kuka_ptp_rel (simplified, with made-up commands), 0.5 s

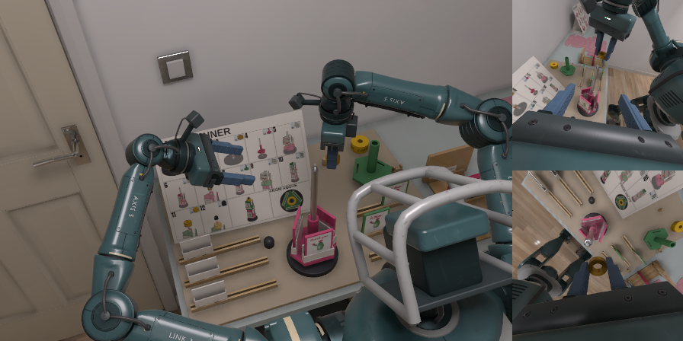R joints 126 11 -93 73 -57 103 4, 435 -9 387, 0 0 -100, 88 -47 0, 31. L joints 115 63 -88 90 -27 78 -54, 439 193 431, 1 -88 -48, -100 0 -1, 80. Torso joints 360. Base. Camera -299 335 1202, 67 -15 -73, -29 -96 -6

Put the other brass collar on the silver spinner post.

R: PTP_REL {A1 -1.12, A2 -7.37, A3 1.07, A4 -8.12, A5 -1.49, A6 0.98, A7 -7.26}
R: GRIP(0.0)
L: PTP_REL {A1 -0.01, A2 0.10, A3 0.01, A4 0.02, A5 0.03, A6 0.04, A7 -0.05}
